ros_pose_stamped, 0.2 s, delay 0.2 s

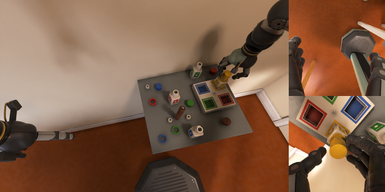R 567 -365 145, 1 1 -100, 75 66 1, 43, tips 0 -30 145, 23 27 147, 0 31 147, -23 27 146. L 411 380 277, 0 0 -100, 0 -100 0, 126, tips 0 76 145, 23 -74 147, 0 -74 147, -23 -74 147. Base. Camera 295 65 707, 41 -4 -91, -22 -97 -6
right_pose: {position: {x: 0.5671, y: -0.3652, z: 0.1453}, orientation: {x: 0.413, y: 0.911, z: 0.007, w: 0.001}}
right_gripper: {position: 0.0427}
right_thumb: {thumb_x: 0.0000, thumb_y: -0.0299, thumb_z: 0.1452}
right_index: {index_x: 0.0230, index_y: 0.0270, index_z: 0.1466}
right_middle: {middle_x: 0.0000, middle_y: 0.0305, middle_z: 0.1468}
right_ring: {ring_x: -0.0230, ring_y: 0.0265, ring_z: 0.1464}
left_pose: {position: {x: 0.4113, y: 0.3799, z: 0.2774}, orientation: {x: 1.000, y: 0.000, z: -0.001, w: 0.001}}
left_gripper: {position: 0.1261}
left_thumb: {thumb_x: 0.0000, thumb_y: 0.0757, thumb_z: 0.1449}
left_index: {index_x: 0.0230, index_y: -0.0741, index_z: 0.1465}
left_middle: {middle_x: 0.0000, middle_y: -0.0741, middle_z: 0.1465}
left_ring: {ring_x: -0.0230, ring_y: -0.0741, ring_z: 0.1465}
base: {forward: 0.0000, left: 0.0000, turn_left: 0.000}

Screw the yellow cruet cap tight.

right_pose: {position: {x: 0.5694, y: -0.3660, z: 0.1456}, orientation: {x: -0.016, y: 1.000, z: 0.004, w: 0.003}}
right_gripper: {position: 0.0400}
right_thumb: {thumb_x: 0.0000, thumb_y: -0.0296, thumb_z: 0.1455}
right_index: {index_x: 0.0230, index_y: 0.0278, index_z: 0.1467}
right_middle: {middle_x: 0.0000, middle_y: 0.0280, middle_z: 0.1468}
right_ring: {ring_x: -0.0230, ring_y: 0.0273, ring_z: 0.1464}
left_pose: {position: {x: 0.4112, y: 0.3796, z: 0.2777}, orientation: {x: 1.000, y: 0.000, z: -0.001, w: 0.001}}
base: {forward: 0.0000, left: -0.0001, turn_left: 0.000}
